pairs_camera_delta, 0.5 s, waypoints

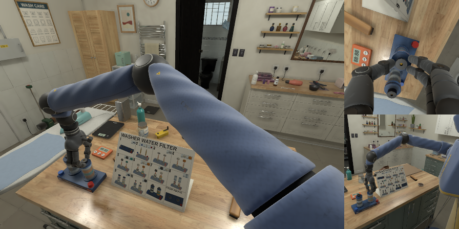R -460 237 815, 0 86 51, -13 51 -85, 30, tips 0 -28 176, 15 25 177, -15 24 176. Base. Camera 780, 0 -86 -51

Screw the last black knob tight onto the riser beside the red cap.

position x=+0 y=-1 z=-2 rotation rx=+0.3 ry=-21.3 rz=-12.8 grip=-5 thumb thumb_x=+0 thumb_y=+0 thumb_z=+1 index index_x=+0 index_y=-6 index_z=+1 middle middle_x=+0 middle_y=-5 middle_z=+2 | base forward=+0 left=+0 turn_left=+0.0
